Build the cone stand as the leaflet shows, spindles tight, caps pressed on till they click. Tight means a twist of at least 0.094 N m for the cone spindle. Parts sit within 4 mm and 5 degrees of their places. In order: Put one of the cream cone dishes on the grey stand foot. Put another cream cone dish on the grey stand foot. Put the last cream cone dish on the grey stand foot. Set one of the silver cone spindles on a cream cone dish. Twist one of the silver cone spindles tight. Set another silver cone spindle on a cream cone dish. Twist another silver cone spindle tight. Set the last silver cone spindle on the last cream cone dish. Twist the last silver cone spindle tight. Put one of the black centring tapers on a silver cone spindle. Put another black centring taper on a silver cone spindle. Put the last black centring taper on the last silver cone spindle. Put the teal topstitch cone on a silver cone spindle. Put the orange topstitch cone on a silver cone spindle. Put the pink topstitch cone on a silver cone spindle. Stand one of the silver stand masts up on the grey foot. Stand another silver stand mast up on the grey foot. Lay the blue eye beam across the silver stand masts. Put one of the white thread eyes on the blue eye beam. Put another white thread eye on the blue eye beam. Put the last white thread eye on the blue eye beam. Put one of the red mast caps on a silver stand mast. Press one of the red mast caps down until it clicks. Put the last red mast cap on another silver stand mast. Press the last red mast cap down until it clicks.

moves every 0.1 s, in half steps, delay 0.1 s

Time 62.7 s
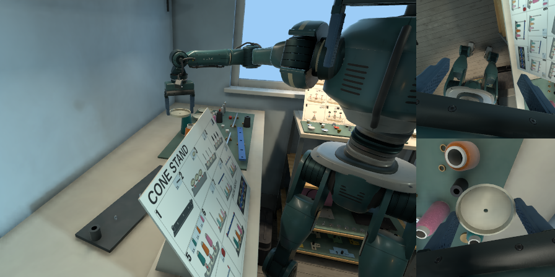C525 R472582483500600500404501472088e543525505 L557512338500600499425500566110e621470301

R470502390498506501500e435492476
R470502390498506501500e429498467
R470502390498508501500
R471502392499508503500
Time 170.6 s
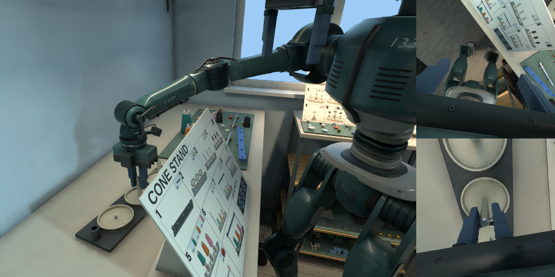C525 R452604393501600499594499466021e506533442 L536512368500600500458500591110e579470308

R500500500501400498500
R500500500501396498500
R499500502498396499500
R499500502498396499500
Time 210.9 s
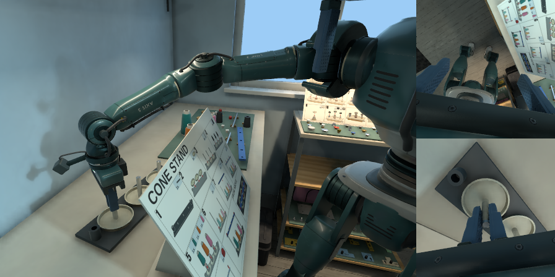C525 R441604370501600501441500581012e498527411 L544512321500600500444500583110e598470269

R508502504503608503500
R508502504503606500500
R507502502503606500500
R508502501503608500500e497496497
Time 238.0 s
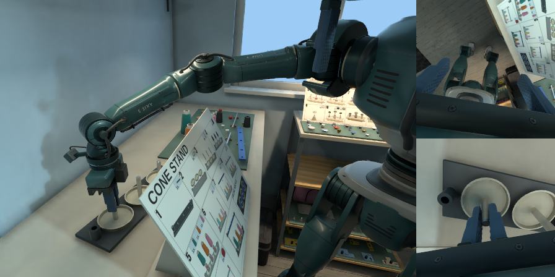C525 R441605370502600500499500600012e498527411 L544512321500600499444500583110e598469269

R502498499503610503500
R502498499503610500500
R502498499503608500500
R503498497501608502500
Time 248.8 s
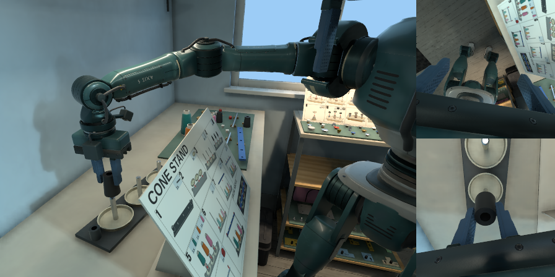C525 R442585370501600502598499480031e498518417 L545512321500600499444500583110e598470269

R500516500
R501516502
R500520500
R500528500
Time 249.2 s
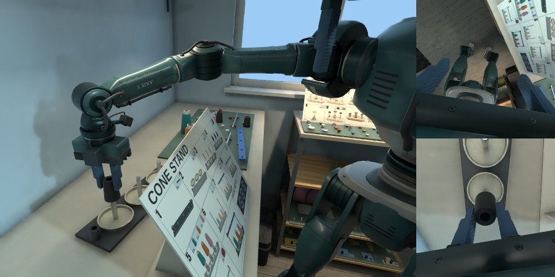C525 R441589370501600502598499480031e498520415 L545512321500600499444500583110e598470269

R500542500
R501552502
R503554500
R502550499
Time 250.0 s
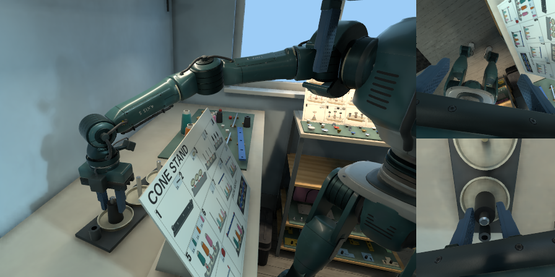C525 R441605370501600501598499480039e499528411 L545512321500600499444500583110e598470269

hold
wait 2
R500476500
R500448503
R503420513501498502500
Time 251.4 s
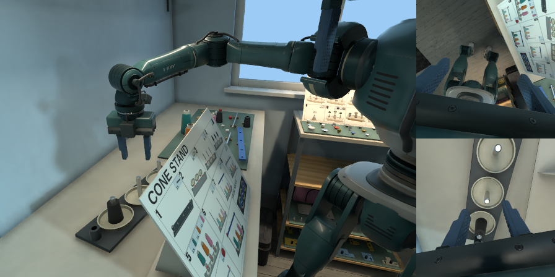C525 R453582397500600506600500500052e506515445 L545512321500600500444500583110e598470269

R542498606506478500500
R543498605504478499500
R543498605506478498500
R543498605507478499500
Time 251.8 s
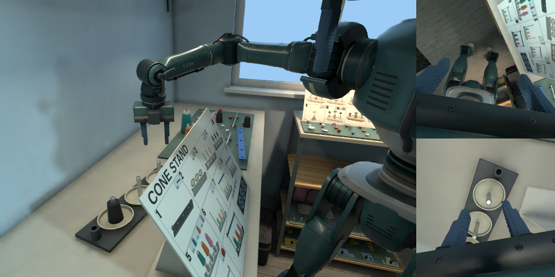C525 R463582420498600510599500517052e520516463 L545512321500600500444500583110e598470269

R543498607507478502500
R542498606506478500500
R545498606506478500500
R543498605506478500500
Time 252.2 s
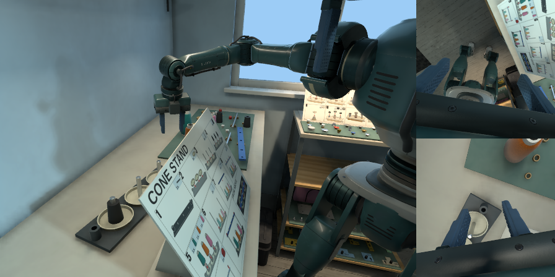C525 R471582440495599513595500531052e537518476 L545512321500600500444500583110e598470269

R543496607506478500500
R543498605506478500500e588508528
R542498603505478503500e586508522
R542498603505478503500e584506516
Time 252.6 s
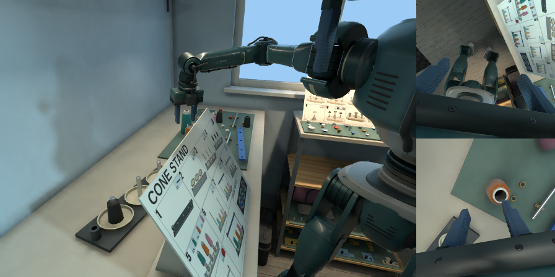C525 R481581465491598516587500548052e555519484 L545512321500600500444500583110e598470269

R543498605506478500500e577502511
R543496605504478502500e570500506
R543496605504478502500e565500503
R543498605505478503500e557504499
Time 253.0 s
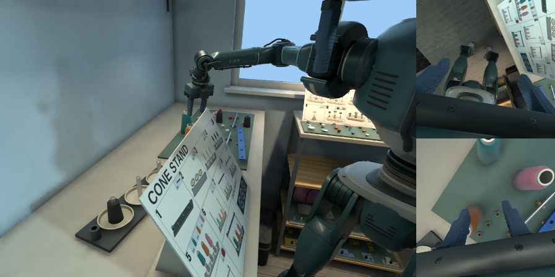C525 R490581488486598517578500562052e572520486 L545512321500600500443500583110e598470269

R543498605505478503500e553504498
R543498605504478502500e546506495
R544498602504476502500e537510495
R543498605504476505500
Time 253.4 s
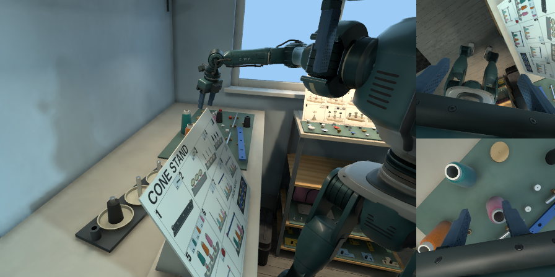C525 R499580510481597517567500574052e583521486 L545512321500600500444500583110e598470269

R543498605504478505500
R544496602503478503500
R542498600503478503500e492516499
R541510599504478505500e478522502
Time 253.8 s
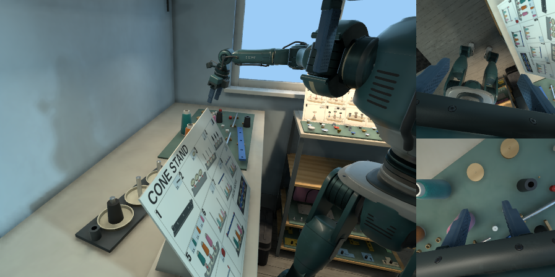C525 R509580532474595515554501584052e587522485 L545512321500600500444500583110e598470269

R539528593503478503500e462526501
R530554574504482502500
R521574550503488500500
R510570528503494500500
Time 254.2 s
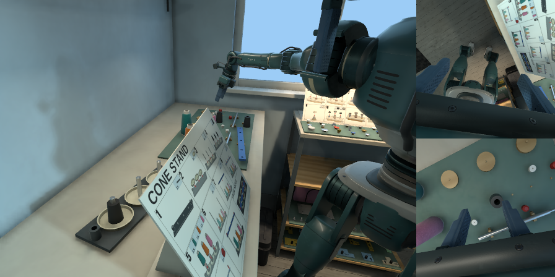C525 R516584550469594513542501591052e579528485 L545512321500600500444500583110e598470269

R503552510
R498526501
hold
hold
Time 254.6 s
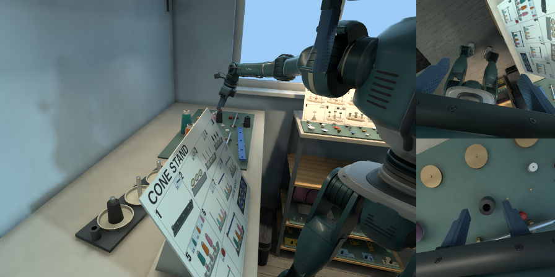C525 R518597555468594513538500592052e574533484 L545512321500600500444500583110e598470269

hold
R500516500
R500530500
R497540500
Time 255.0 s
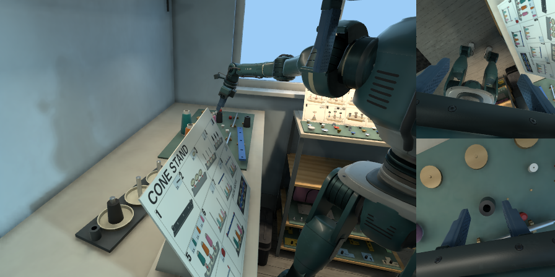C525 R518598555468594514538500592052e573534484 L545512321500600500444500583110e598470269

R500542500
R500534500
R500526500
R500514500
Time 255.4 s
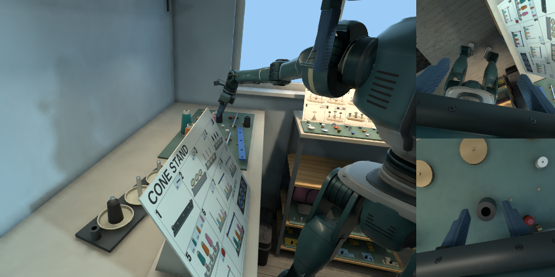C525 R518606555469594513539500592052e569538483 L545512321500600499444500583110e598470269

hold
R500500500
R500500500500500500474
hold
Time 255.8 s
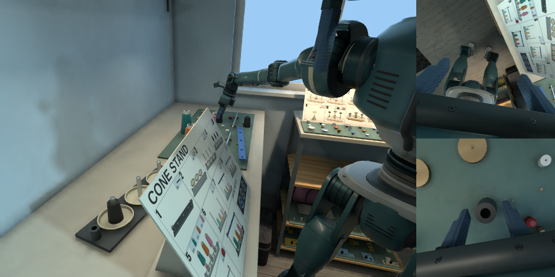C525 R518609555469594514539500592051e568539483 L545512321500600499444500583110e598470269

hold
hold
hold
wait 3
R500476500
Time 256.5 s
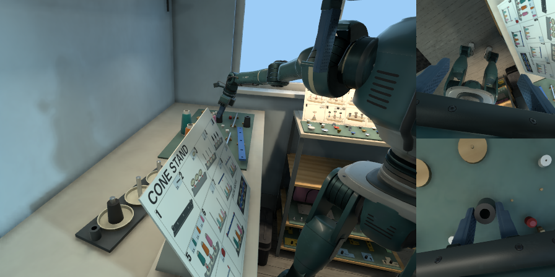C525 R518609555468594514538500592031e568539483 L545512321500600499444500583110e598470269

R500448500
R500420500
R497402497
R493396485498496501500e536456509
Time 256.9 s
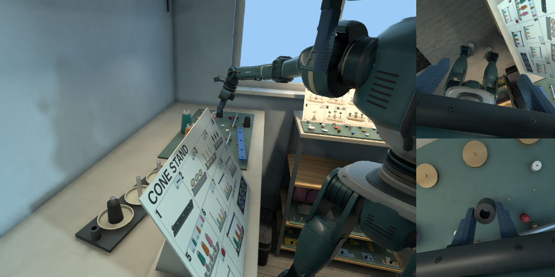C525 R518599555469594514538499592031e573534484 L545512321500600499444500583110e598470269

R486400470498492501500
R475418445500484500500
R464444420500476500500
R457472403500472500500
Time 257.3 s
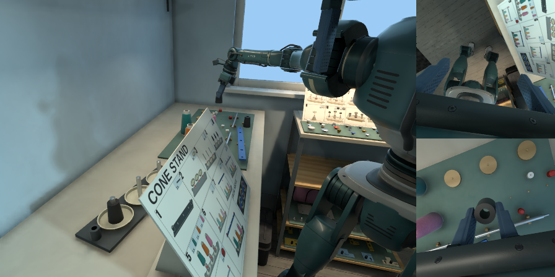C525 R515578549468594512533499595031e582524486 L545512321500600499444500583110e598470269

R457492395497472500500e526502497
R455500394497470500500e516508497
R454502392498470501500e509510498
R455502394498470501500
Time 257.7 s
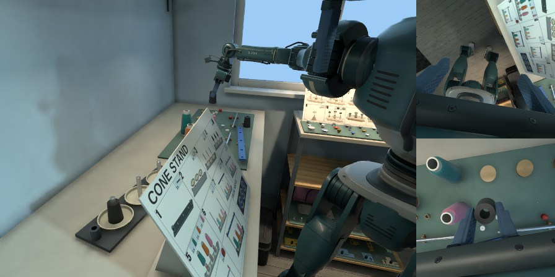C525 R506574527466594505512499599031e588523485 L545512321500600499444500583110e598470269

R454502392497470500500
R453502394499470498500
R454500395500470500500e478506502
R455500394500470500500
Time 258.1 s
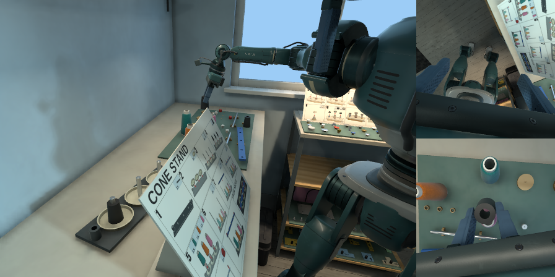C525 R496574504466594497490500600031e587523485 L545512321500600499444500583110e598470269

R455500394498470501500
R457502395497470500500
R458500394497470500500e453500503
R457500393500470500500e446502501
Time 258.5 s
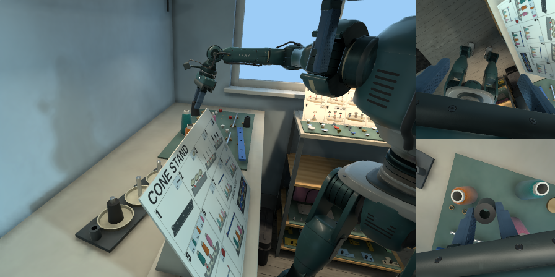C525 R487574482467594489469500595031e580523486 L545512321500600499444500583110e598469269

R455500394500470500500e442500499
R455500394500470500500e434498496
R458500394500470500500
R458500394500470500500
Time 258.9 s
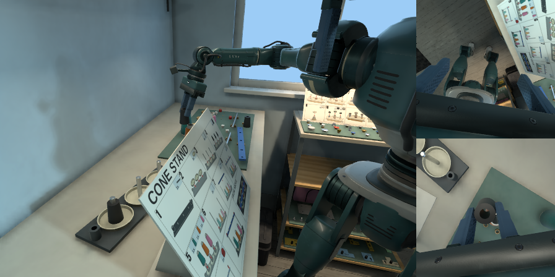C525 R478574459471594483448500586031e567523486 L545512321500600499444500583110e598470269

R458500394500470500500
R458500397498472501500
R457500395497472500500
R458500394499470498500
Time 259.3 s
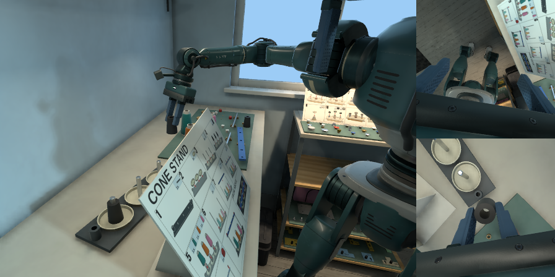C525 R469574437475594477431500572031e550520482 L545512321500600499444500583110e598470269

R459500396500470500500
R458500394498470501500
R459502396498472501500
R462510402500472500500
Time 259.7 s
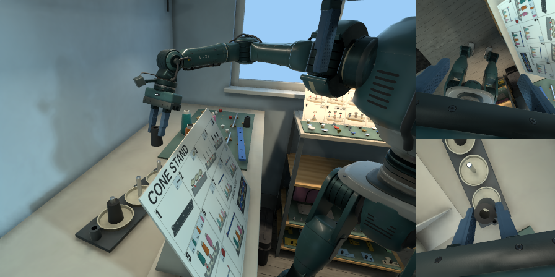C525 R460574414482594472417500555031e531517473 L545512321500600499444500583110e598470269

R466522416500476500500
R479532447498484501500
R492536478e482498481 Le498500501
R499524496
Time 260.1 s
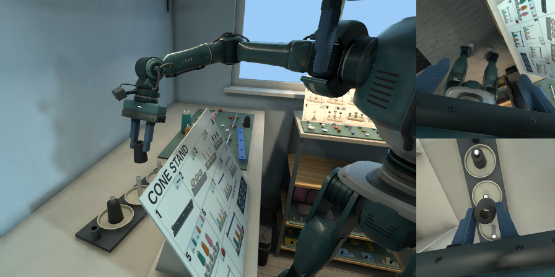C525 R453578397487594469408500540031e518516461 L544512321500600499444500583110e598470269

R500508500500500500500
R501502502
hold
R500500500
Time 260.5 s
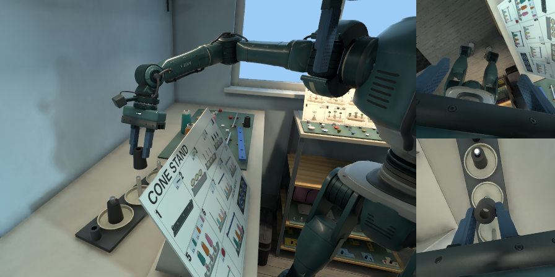C525 R453581396487594468408500540031e517515460 L545512321500600499444500583110e598470269

R496508493
R496516485500500503500
R494518484
R496516485
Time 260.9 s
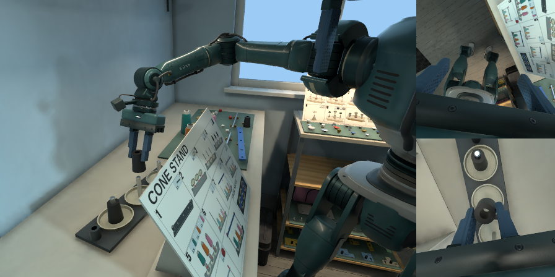C525 R452583394486594468408500540031e516516459 L545512321500600499444500583110e598470269

R498516491
R499516498
R498514501
R500516500
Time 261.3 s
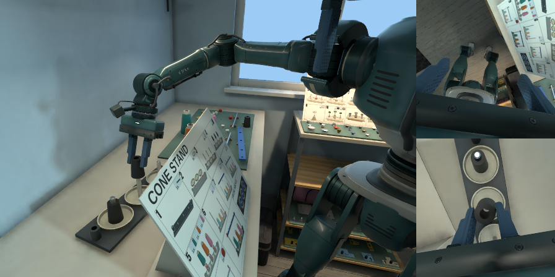C525 R452587393486594469408499540031e514516457 L545512321500600499444500583110e598470269

R500522500
R500528500
R502540499
R502550499
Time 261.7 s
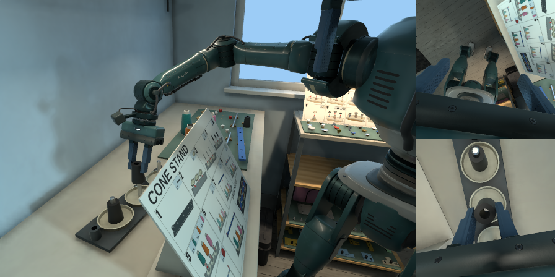C525 R452592393485594468408499540031e514517456 L545512321500600499444500583110e598470269

R500554500
R501552502
R503540500
R502526499498500501512
